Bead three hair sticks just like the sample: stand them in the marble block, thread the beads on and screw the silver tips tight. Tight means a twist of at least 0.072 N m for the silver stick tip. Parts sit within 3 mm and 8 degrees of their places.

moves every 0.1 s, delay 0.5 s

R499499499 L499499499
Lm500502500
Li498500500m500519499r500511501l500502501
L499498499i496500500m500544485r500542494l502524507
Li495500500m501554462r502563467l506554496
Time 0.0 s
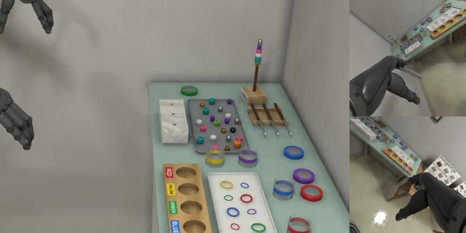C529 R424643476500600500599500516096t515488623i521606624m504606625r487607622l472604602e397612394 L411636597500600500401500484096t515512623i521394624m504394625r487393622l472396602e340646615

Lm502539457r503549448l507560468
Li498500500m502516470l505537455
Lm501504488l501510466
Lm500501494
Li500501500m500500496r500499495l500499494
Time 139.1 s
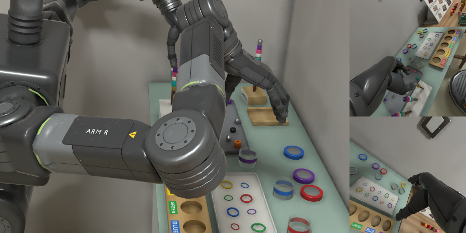C529 R541635498500600500600500508096t515488623i521606624m504606625r487607622l472604602e509611420 L512653592489598484415499552014t515474625i515433625m507456574r490460566l479461559e432625651

L511523496497520503500
L509524496497520503500e532496491
L509525496497520503500
L508526497498520503500
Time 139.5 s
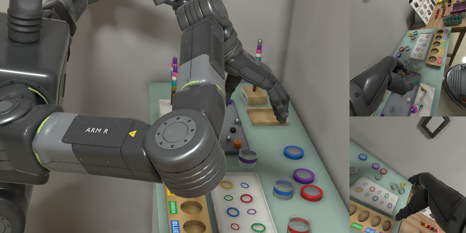C529 R541636498500600500600500508096t515488623i521606624m504606625r487607622l472604602e509612420 L518661591482597484427497568014t515474625i515433625m507456574r490460566l479461559e440622650

L508529497498519503500
L508532497498519503500
L507534497498517503500e533510484
L505536497498514502500e528511485
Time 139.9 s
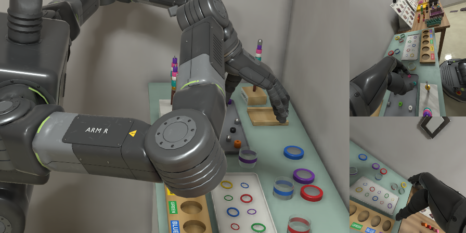C529 R541636498500600500600500508096t515488623i521606624m504606625r487607622l472604602e509611420 L522671590473595486448498585014t515474625i515433625m507456574r490460566l479461559e452621648

L503532498499510501500
L500523499
L499512500
L499504500500500500500
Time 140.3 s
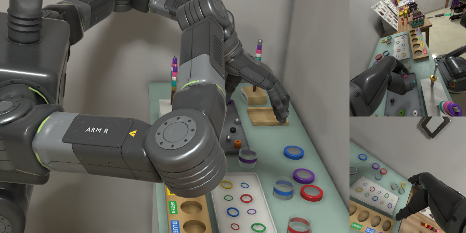C529 R541636498500600500600500508096t515488623i521606624m504606625r487607622l472604602e509612420 L526684589465593492475499597014t515474625i515433625m507456574r490460566l479461559e469624641

hold
hold
hold
L498503495
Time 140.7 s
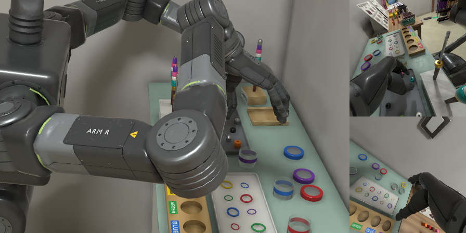C529 R541636498500600500600500508096t515488623i521606624m504606625r487607622l472604602e509612420 L526695589463593494484500599014t515474625i515433625m507456574r490460566l479461559e474627638

L498507492
L498514491
L499517493501499499500
L498517495
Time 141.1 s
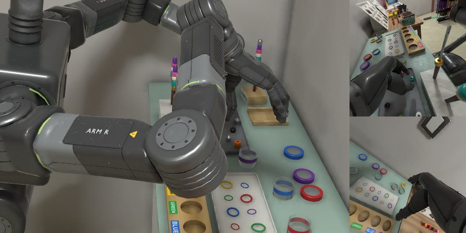C529 R541636498500600500600500508096t515488623i521606624m504606625r487607622l472604602e509612420 L527695589463593494484500599014t515474625i515433625m507456574r490460566l479461559e474628638

L498513497t500496500i500502500
L499507499500500500500t500493500i500504500
L500503500
Lt500494500i500504500
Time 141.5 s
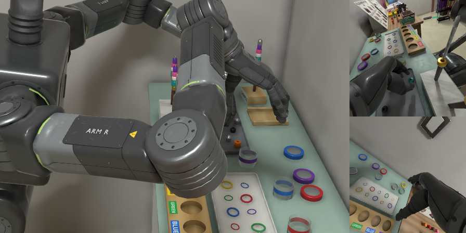C529 R541636497500600500600500508096t515488623i521606624m504606625r487607622l472604602e509612420 L526700586463593494484500599014t515474625i515433625m507456574r490460566l479461559e475630637

Lt500497500i500502500
Lt500496499i500503499m499500499r500500499l500500499
Lm500500497r500499498l500500498
Lt500495498i501505499r500500497
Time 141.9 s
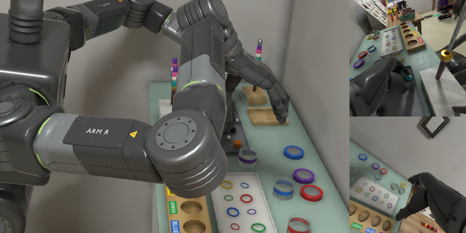C529 R541636498500600500600500508096t515488623i521606624m504606625r487607622l472604602e509612420 L526704586463593494483500599007t515468625i515436625m507456574r490460566l479461559e476632637

Lm500500497r500500497l500499498
Lr500499498
hold
hold
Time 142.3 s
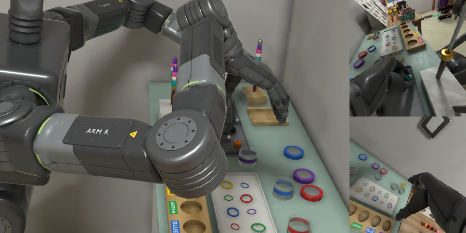C529 R541636498500600500600500508096t515488623i521606624m504606625r487607622l472604602e509612420 L526704586463593494483500599005t515467625i515436625m506456574r490460565l479461559e476632637

L499493499
L498486499e499492501
L496473501e494486504
L493462503e489483507
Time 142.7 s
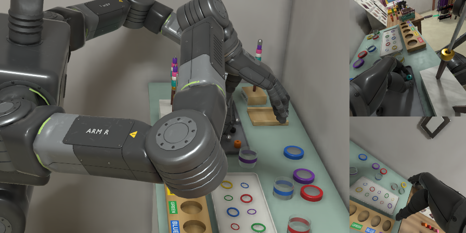C529 R541636498500600500600500508096t515488623i521606624m504606625r487607622l472604602e509612420 L526704586463593494483500599005t515466624i516437625m506456571r490459562l478460556e476632637

L490451506e483481510
L486445508e480481511
L485441509e478483511
L483440510e478484510
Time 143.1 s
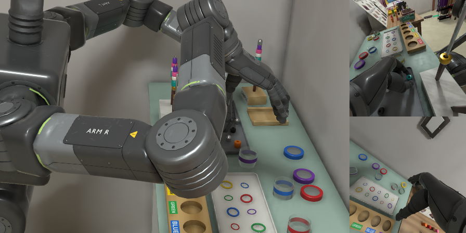C529 R541636498500600500600500508096t515488623i521606624m504606625r487607622l472604602e509612420 L526700586463593494483500599005t515466624i516437625m506456570r490459562l478460556e475629638

L483442510e480485508
L483444510e482488507
L485453508e486491504
L487464507500501501500e489493503
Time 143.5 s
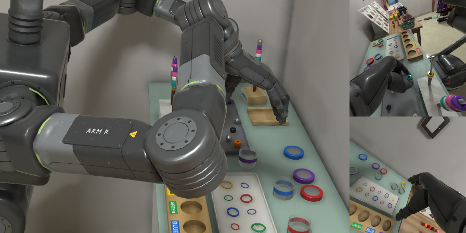C529 R541636498500600500600500508096t515488623i521606624m504606625r487607622l472604602e509612420 L521679589464593494483500599005t515466624i516437625m506456570r490459562l478460556e466622642

L490478505e493496502
L494490503e497499501
Le498501501
L498499499
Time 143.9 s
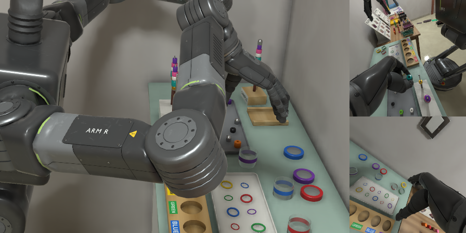C529 R541635498500600500600500508096t515488623i521606624m504606625r487607622l472604602e509612420 L515660593464593494483500599005t515466624i516437625m506456570r490459562l478460556e460617645

hold
hold
hold
L496500497
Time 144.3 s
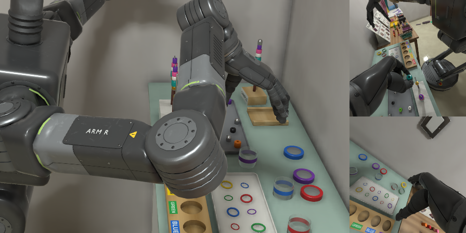C529 R541636498500600500600500508096t515488623i521606624m504606625r487607622l472604602e509612420 L512653595463593494484500599005t515466624i516437625m506456570r490459562l478460556e457616646

L492502495
L489505494
L490506495500500499500
L493507496
L497507498
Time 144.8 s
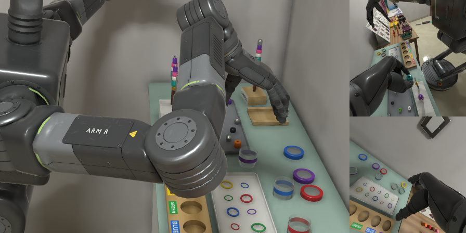C529 R541636498500600500600500508096t515488623i521606624m504606625r487607622l472604602e509612420 L512653595463593494484500599005t515466624i516437625m506456570r490459562l478460556e457616646

L499509499
L499511499
L499517499
L499523499
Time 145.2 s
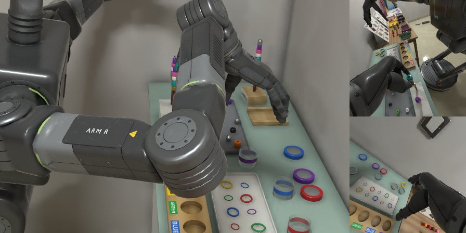C529 R541636498500600500600500508096t515488623i521606624m504606625r487607622l472604602e509612420 L509655593464593494484500599005t515466624i516437625m506456570r490459562l478460556e454618647

L499526499e501504501
L499525499e501502500
L499518499
L499511499t500497499i500504499m500500499l500500499
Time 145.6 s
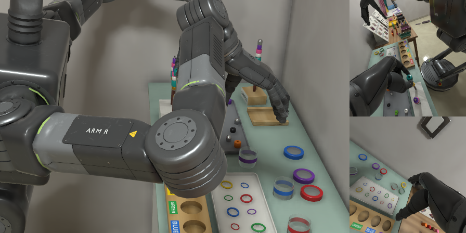C529 R541636498500600500600500508096t515488623i521606624m504606625r487607622l472604602e509612420 L508659593464593494484500599005t515466624i516437625m506456570r490459562l478460556e453619647

L499505499t500499500i500501500l500500499
L499503499t500501500i500499500m500500501l500500501
Lt500501500i500498500m500500501l500500501
Lt500502500i500498500
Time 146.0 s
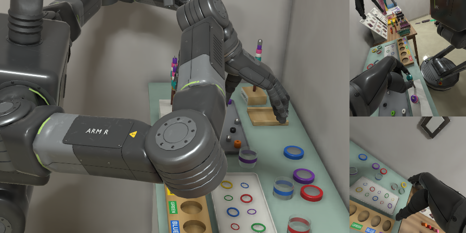C529 R541636498500600500600500508096t515488623i521606624m504606625r487607622l472604602e509612420 L508668593463593494484500599005t515466624i516437625m506456570r490459562l478460556e454620647

Lt500502500i500497500
Lt500504500r500500501
Lt500504500i500499500m500500502r500500502l500500501
hold
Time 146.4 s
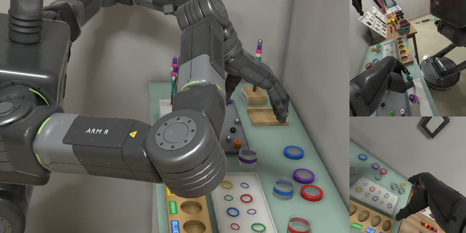C529 R541636498500600500600500508096t515488623i521606624m504606625r487607622l472604602e509612420 L508672593464593494484500599007t515468625i515436626m506456570r490459562l478460556e454621647

Lm500500502r500500502l500500501
L500496499m500500502l501500501
L500491499r500501501
L499482499r500501501
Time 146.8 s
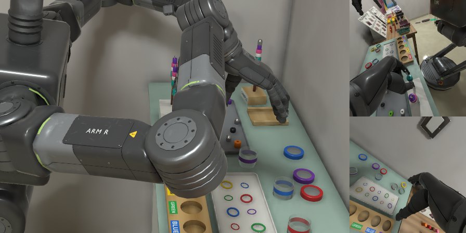C529 R541636498500600500600500508096t515488623i521606624m504606625r487607622l472604602e509612420 L508672593464593494484500599012t515472624i516433626m506456571r490459563l478460557e454621647

L499472499l500501501
L499465499
L499462499
L499470500
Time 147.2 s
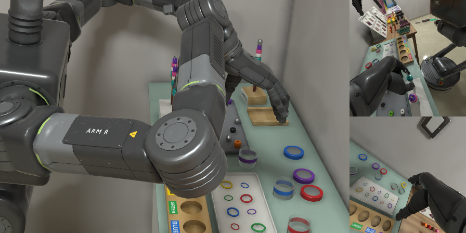C529 R541636498500600500600500508096t515488623i521606624m504606625r487607622l472604602e509612420 L508671593464593494484500599013t515473624i516433626m507456574r490459565l479460558e454621647

L501480502
L505496506
L510509511500500499500
L514523516501499497500e504503498
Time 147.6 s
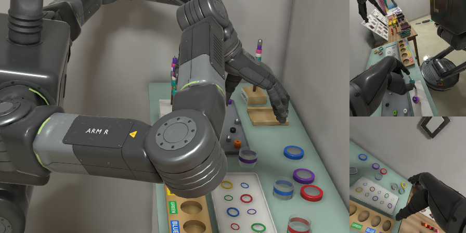C529 R541636498500600500600500508096t515488623i521606624m504606625r487607622l472604602e509612420 L508659593464593494484500599013t515473624i516433626m507456574r490460566l478461559e453619647

L518532521501499495500e504505499
L519539524501500493500e505507499
L519543524501500491500
L518545524502500490500
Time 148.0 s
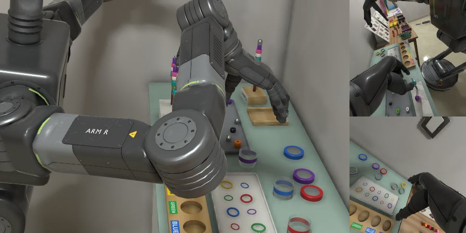C529 R541636497500600500600500508096t515488623i521606624m504606625r487607622l472604602e509612420 L510655595464593494484500599013t515473624i516433626m507456574r490460566l478461559e454618647

L517546522502500491500
L515543519502500493500
L512540514501500495500
L507530508501500496500e506507498
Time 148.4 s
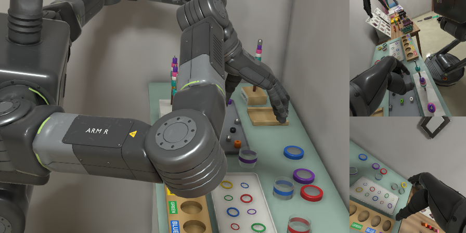C529 R541636498500600500600500508096t515488623i521606624m504606625r487607622l472604602e509612420 L518671605472596495483501599013t515473624i516433626m507456574r490460566l478461559e456621646

L502520504e503503499
L500510501
hold
hold
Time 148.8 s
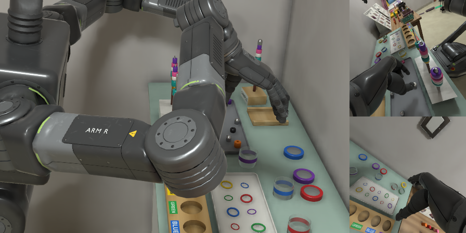C529 R541636498500600500600500508096t515488623i521606624m504606625r487607622l472604602e509612420 L525689613481598497483500599013t515473624i516433626m507456574r490460566l478461559e459626646

hold
L499503496
L499508492
L499515491
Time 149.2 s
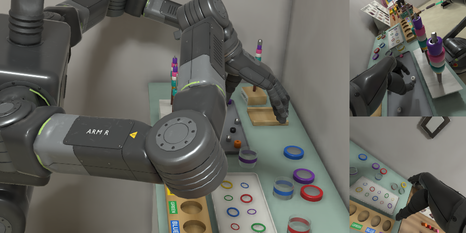C529 R541636498500600500600500508096t515488623i521606624m504606625r487607622l472604602e509612420 L526695614483599497483500599013t515473624i516433626m507456574r490460566l478461559e460627646

L500519492
L499518495
L499513498t500497500i499503500
L499507500t500495500i500506500
Lt500495500i500506500
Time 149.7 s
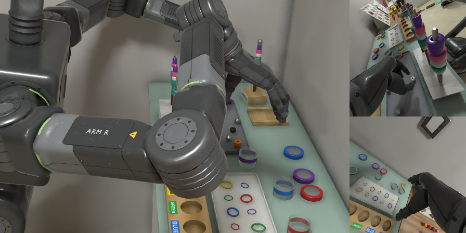C529 R541636498500600500600500508096t515488623i521606624m504606625r487607622l472604602e509612420 L526697613483599497483500599013t515473624i516433626m507456574r490460566l478461559e461628645

L499500499500500500500t500495500i501506500
Lt500495500i501506500
Lt500499500i500503500
Lt500497499i500504499m500500499r500500499l500500499
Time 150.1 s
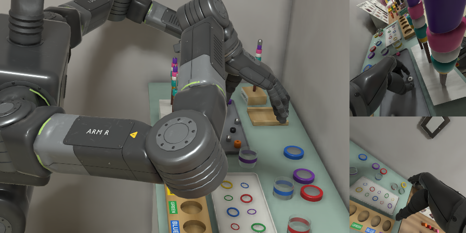C529 R541636498500600500600500508096t515488623i521606624m504606625r487607622l472604602e509612420 L526704611483598497483500599011t515471624i515434626m507456574r490460566l478461559e462630645

L499500499m500500498r500500498
Lm500500497l501499498
Li500502499r500499498
hold
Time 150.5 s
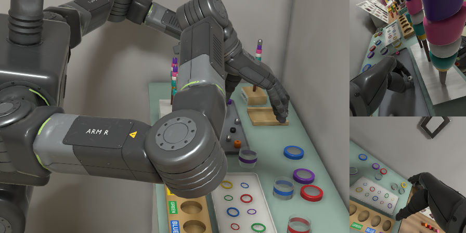C529 R541636498500600500600500508096t515488623i521606624m504606625r487607622l472604602e509612420 L526704611483599497483500599005t515468625i516440626m507456574r490460566l478461559e462630645

hold
L499495499
L499489498
L497478496
L494468494500499500500e490488504
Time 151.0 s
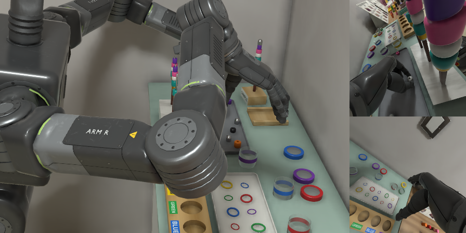C529 R541636498500600500600500508096t515488623i521606624m504606625r487607622l472604602e509612420 L526704611483598497483500599005t515469625i516441626m507456571r490459563l479460557e462630645

L490459490500497500500e484486506
L488453486500496500500e482484506
L485450484500495500500e479488507
L484449483500494500500
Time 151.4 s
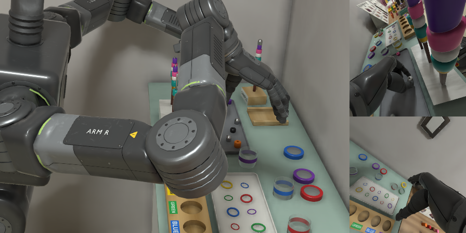C529 R541636498500600500600500508096t515488623i521606624m504606625r487607622l472604602e509612420 L526701611483598497483500599005t515468625i516441626m507456571r490459563l479460557e461629645

L483449482500493501500
L483449481500493500500
L483451480500494500500
L483455481500495500500
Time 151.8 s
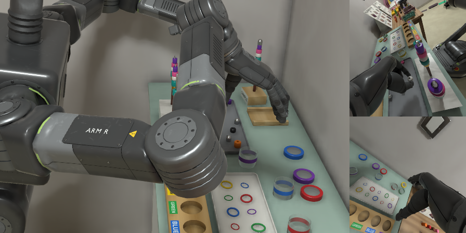C529 R541635498500600500600500508096t515488623i521606624m504606625r487607622l472604602e509612420 L521684606483599496479500598005t515468625i516441626m507456571r490459563l479460557e454624648

L485462483
L487472486499498501500
L491484490
L494494494
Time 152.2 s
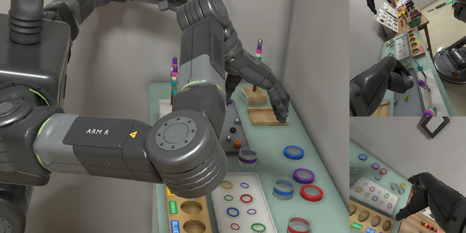C529 R541636498500600500600500508096t515488623i521606624m504606625r487607622l472604602e509612420 L515664599484599495470500595005t515468625i516441626m507456571r490459563l479460557e446622649

L497499496
hold
hold
hold
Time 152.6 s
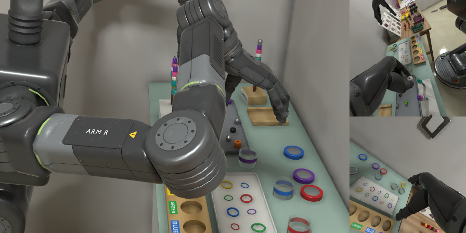C529 R541636498500600500600500508096t515488623i521606624m504606625r487607622l472604602e509612420 L510653594484598494466500594005t515468625i516441626m507456571r490459563l479460557e444621650

L497501498t501496499m500500499l500500499
L494503497
L494506497501500499500
L496507498
L498507499
L499508499
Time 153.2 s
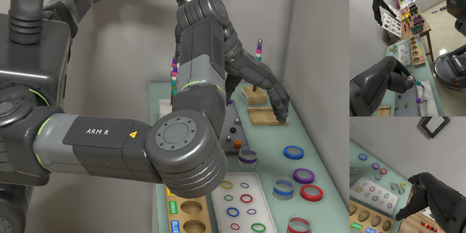C529 R541636498500600500600500508096t515488623i521606624m504606625r487607622l472604602e509612420 L510653593483598494466500594005t515468625i516441626m507456571r490459563l479460557e443621650

L499511499e499500499
L499514499e498500500
L498518499
L499520499
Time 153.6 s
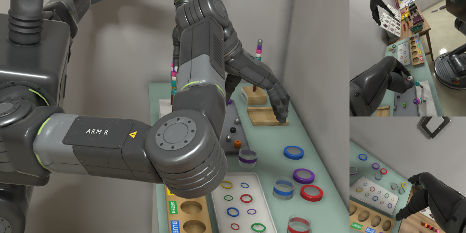C529 R541636498500600500600500508096t515488623i521606624m504606625r487607622l472604602e509612420 L508656592484599494466500594005t515468624i516440626m507456570r490459563l479460556e442622650

L499517499
L499511499t500498499
L499505499t500499500i500501500
L499502499t500501500i500499500
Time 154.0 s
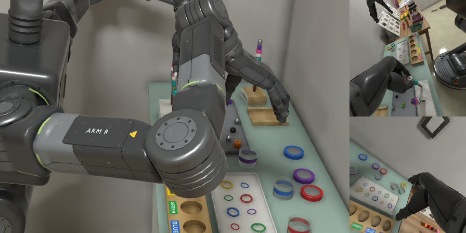C529 R541636498500600500600500508096t515488623i521606624m504606625r487607622l472604602e509612420 L508661592484599495467500594005t515468624i516440626m507456570r490459563l479460556e441622650

Lt500501500i500499500
Lt500502500i500498500
Lt500503500i499497500
Lt500504500i499494500m500500501l500500501
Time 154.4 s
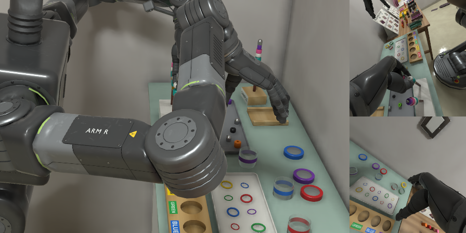C529 R541636498500600500600500508096t515488623i521606624m504606625r487607622l472604602e509612420 L508667592484599495467500594005t515468624i516440626m507456570r490459563l479460556e441624650

Lt500502500m500500502r500500502l500500502
Li500497500
Lm500500502
L499496499r500501501l500501501
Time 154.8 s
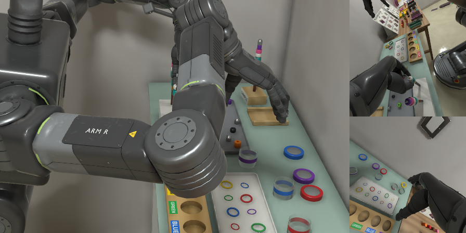C529 R541636498500600500600500508096t515488623i521606624m504606625r487607622l472604602e509612420 L508668592484599495467500594007t515470625i516439626m507456570r490459563l479460556e441624650

L499491499r500501501
L500481498m500501501
L500469498501497500500i500501500l500500501
L503461496501492500500i500500499
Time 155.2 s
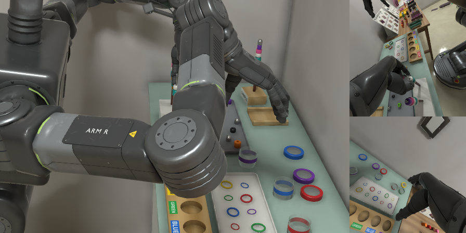C529 R541636498500600500600500508096t515488623i521606624m504606625r487607622l472604602e509612420 L508668592484599495467500594013t515473625i515434626m507456572r490459565l479460558e441624650

L507459493502487499500
L513467489502483499500
L517479486503481499500e508488497
L519494485503480499500e507487497
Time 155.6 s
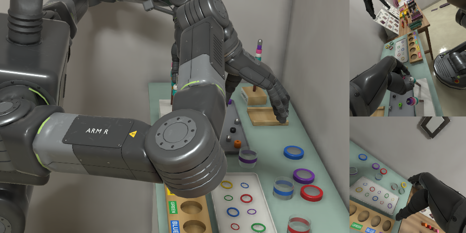C529 R541636498500600500600500508096t515488623i521606624m504606625r487607622l472604602e509612420 L508663592484599494466500594013t515473625i515434626m507456574r491460566l479461559e441623650

L518505486503481498500e508492497
L516512487503480498500e506496498
L514516488503480498500
L512517490503480498500
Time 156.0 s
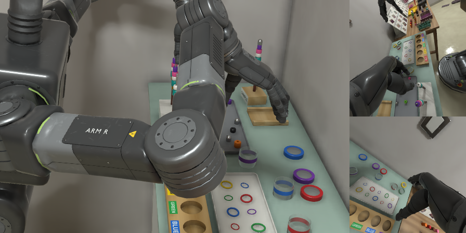C529 R541636498500600500600500508096t515488623i521606624m504606625r487607622l472604602e509612420 L512650590486599494449498586012t515473625i515434625m507457574r490460566l478461560e444619649

L511517491503480498500
L509518492502480498500
L509518492502480498500
L508519492503480498500
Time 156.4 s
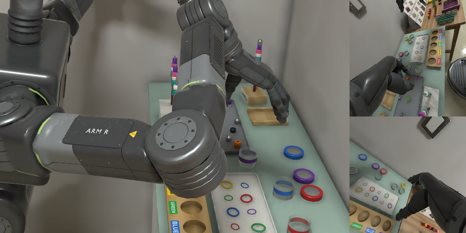C529 R541636498500600500600500508096t515488623i521606624m504606625r487607622l472604602e509612420 L520652585489599495428496569012t515473625i515434625m507457574r490460566l478461560e447616648

L507520492503479498500
L506521493503479498500
L506521494503480498500e519494492
L506523494503480498500e523492489
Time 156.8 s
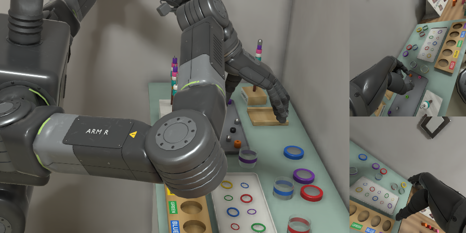C529 R541636498500600500600500508096t515488623i521606624m504606625r487607622l472604602e509612420 L525660582492600496412495547012t515473625i515434625m507457574r490460566l478461560e449615648

L506524494503480498500e525495489
L506528494502480498500e528499487
L506532494502479498500e533504484
L504536495503481499500
